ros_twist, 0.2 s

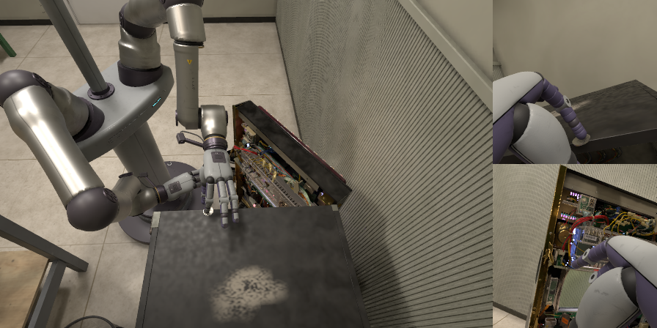R 352 -24 563, 11 70 -71, 68 47 57, 90, tips 27 -35 124, 28 115 137, 5 27 83, -11 24 77. L 550 -205 820, 22 -65 -73, -63 48 -61, 99, tips 17 12 136, 23 -53 133, 6 -154 125, -21 -149 118. Camera 761 -417 1420, -26 51 -82, 88 47 1

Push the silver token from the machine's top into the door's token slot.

right_twist: {linear: {x: 0.000, y: 0.000, z: 0.000}, angular: {x: 0.00, y: 0.00, z: 0.00}}
right_gripper: {position: 0.090}
right_thumb: {thumb_x: 0.000, thumb_y: 0.000, thumb_z: 0.000}
right_index: {index_x: 0.000, index_y: 0.000, index_z: 0.000}
right_middle: {middle_x: 0.000, middle_y: 0.000, middle_z: 0.000}
right_ring: {ring_x: 0.000, ring_y: 0.000, ring_z: 0.000}
left_twist: {linear: {x: 0.005, y: -0.010, z: 0.009}, angular: {x: 0.00, y: 0.00, z: 0.00}}
left_gripper: {position: 0.099}
left_thumb: {thumb_x: 0.000, thumb_y: 0.000, thumb_z: 0.000}
left_index: {index_x: 0.000, index_y: 0.000, index_z: 0.000}
left_middle: {middle_x: 0.000, middle_y: 0.000, middle_z: 0.000}
left_ring: {ring_x: 0.000, ring_y: 0.000, ring_z: 0.000}
